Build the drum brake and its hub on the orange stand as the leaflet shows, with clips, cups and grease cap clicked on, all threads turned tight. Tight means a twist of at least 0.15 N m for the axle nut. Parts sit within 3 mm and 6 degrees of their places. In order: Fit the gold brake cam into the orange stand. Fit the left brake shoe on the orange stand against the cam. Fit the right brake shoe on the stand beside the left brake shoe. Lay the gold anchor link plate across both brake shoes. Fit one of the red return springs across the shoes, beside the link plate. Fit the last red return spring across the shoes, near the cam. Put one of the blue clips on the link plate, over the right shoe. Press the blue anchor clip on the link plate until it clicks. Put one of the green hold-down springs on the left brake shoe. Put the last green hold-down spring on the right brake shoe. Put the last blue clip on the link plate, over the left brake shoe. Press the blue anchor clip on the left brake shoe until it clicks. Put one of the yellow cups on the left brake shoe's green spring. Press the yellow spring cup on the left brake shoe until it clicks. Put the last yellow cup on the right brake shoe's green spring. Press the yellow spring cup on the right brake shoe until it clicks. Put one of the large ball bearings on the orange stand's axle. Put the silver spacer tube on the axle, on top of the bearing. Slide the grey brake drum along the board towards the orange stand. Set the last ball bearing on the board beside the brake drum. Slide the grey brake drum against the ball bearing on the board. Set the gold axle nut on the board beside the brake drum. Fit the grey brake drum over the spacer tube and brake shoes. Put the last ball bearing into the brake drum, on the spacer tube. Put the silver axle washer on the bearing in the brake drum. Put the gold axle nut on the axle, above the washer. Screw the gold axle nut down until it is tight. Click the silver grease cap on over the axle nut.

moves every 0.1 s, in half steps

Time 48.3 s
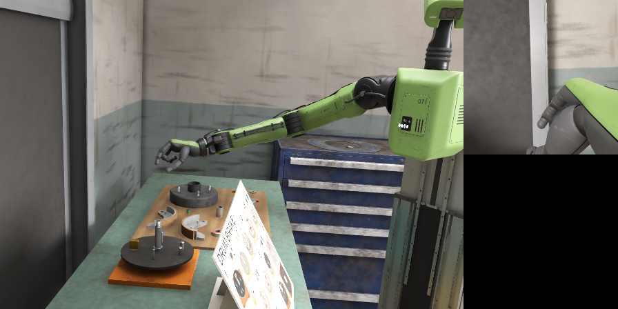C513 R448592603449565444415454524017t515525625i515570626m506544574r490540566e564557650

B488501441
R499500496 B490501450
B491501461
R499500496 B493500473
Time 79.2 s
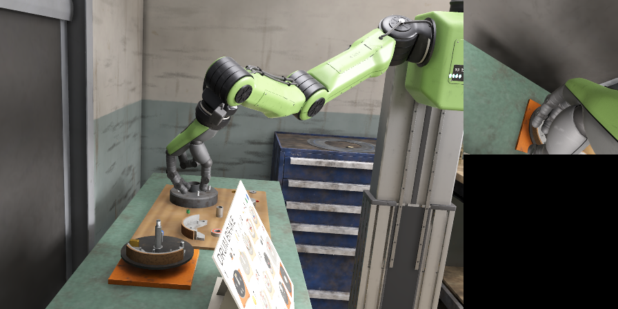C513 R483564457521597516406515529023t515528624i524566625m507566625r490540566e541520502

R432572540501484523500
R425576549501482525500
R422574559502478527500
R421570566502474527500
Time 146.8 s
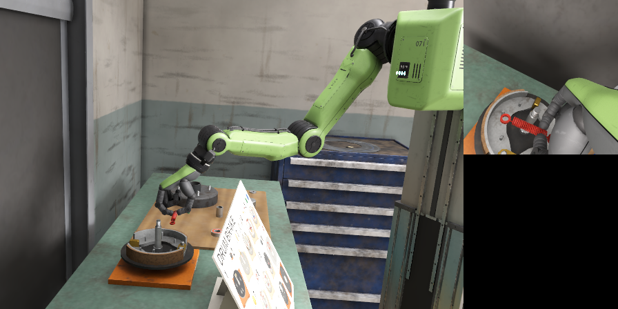C513 R469603517509598482401510504001t518535606i518556608m507545565r490542557e555555560

R497558503496502501500
R500556500
R499546498498500501500
R500528500m500500499
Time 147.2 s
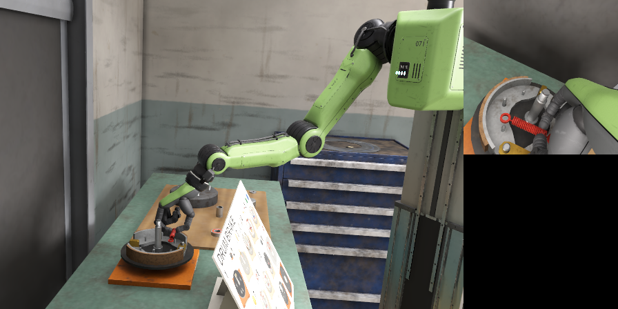C513 R469617517507598479401509505001t518534606i519556608m507545565r490542557e555555559

Rt501505498i500496498
Rr500501499
Rm500500499
R500500500
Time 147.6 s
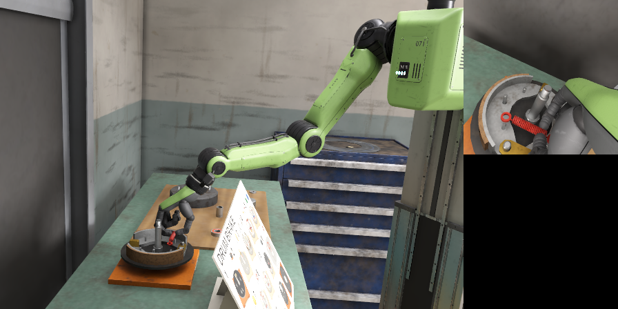C513 R469618517507597479400508505001t518535606i519556608m507545564r490543557e555555559

R500508500502498499500
R501514502502496499500
R500512500502496499500
R500508500
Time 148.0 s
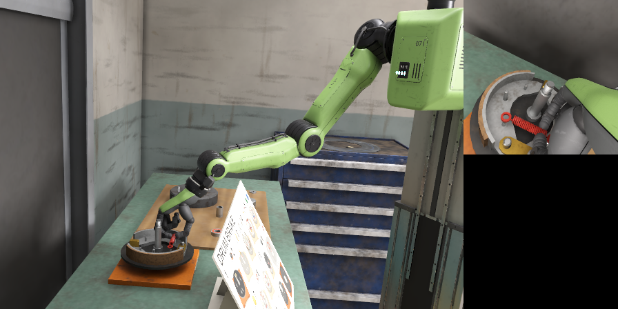C513 R469620518508598480400509503001t518535606i519556608m507545564r490543557e554554558

R500510500
R502514499
R502510499
hold
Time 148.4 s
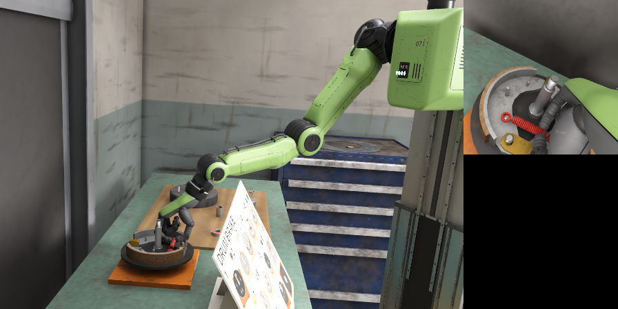C513 R469623517508598480400509503001t518535606i519556608m507545564r490543557e554553557

hold
Rt500503499
Rt500501500i500499500
Rt500499500i500501500
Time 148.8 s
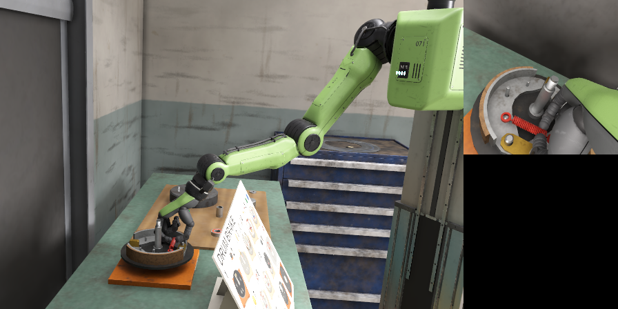C513 R469622517508598480400509503001t518535606i519556608m507545564r490543557e554553557

Rt500498500i500502500
Rt500498500
Rt500499500i500503500m500499503r500499502
R500498500t500501500m500499504r500498504
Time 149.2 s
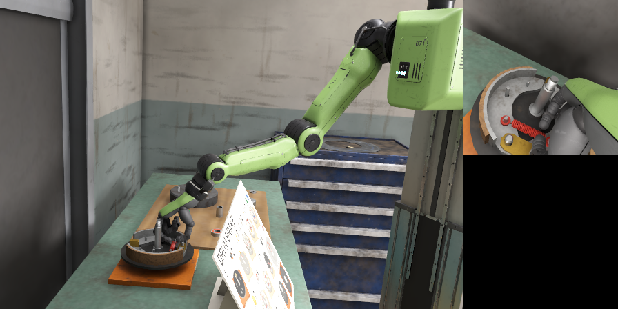C513 R469622517508598480400509503004t518532606i519559608m507544564r490543557e554553557

R500480500500502500500
R500458500m500500504r500499503
R500440500500502500500m500500505r500499504
R502432499500504500500t499500500m500500505r500499504
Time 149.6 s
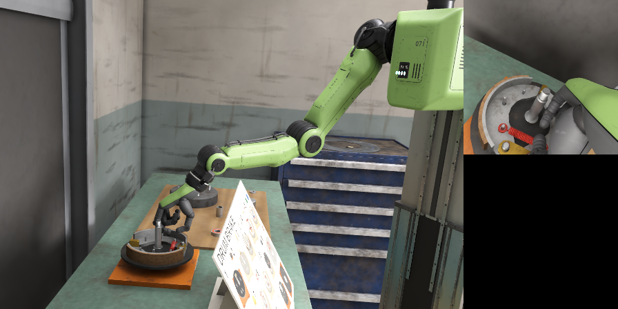C513 R469614518508598480400509504003t518534606i518560608m507543570r490541562e555555559

R502436499r500500504
R500450500500502500500m499500502r500500502
R499472498
Rm500500501
